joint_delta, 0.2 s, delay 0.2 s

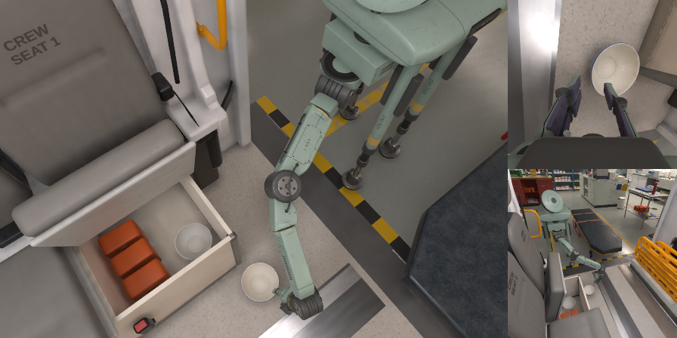R joints -18 79 -115 54 -94 81 -118, 703 354 143, 9 -33 -94, 23 -91 34, 39. Torso joints 194. Camera 869 438 1524, -26 -36 -90, -80 60 -1

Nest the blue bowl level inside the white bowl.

R493450482445484456477500
